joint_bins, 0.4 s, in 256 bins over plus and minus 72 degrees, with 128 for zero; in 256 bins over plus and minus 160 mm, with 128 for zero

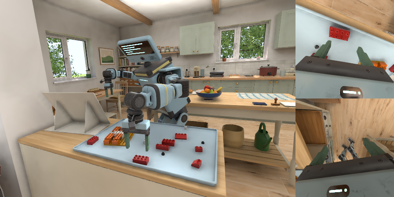R joints 136 69 -100 124 -81 93 -91, 408 -321 144, -1 0 -100, -57 -82 1, 110. L joints 111 71 -85 61 -90 87 -144, 499 639 62, 1 -1 -100, 72 -69 1, 82. Torso joints 395. Base. Camera 712 1222 407, -42 -88 -21, -90 44 -5

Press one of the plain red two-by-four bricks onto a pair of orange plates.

128 128 128 128 128 128 128 255 129 123 122 110 132 124 114 189 128 128 128 128
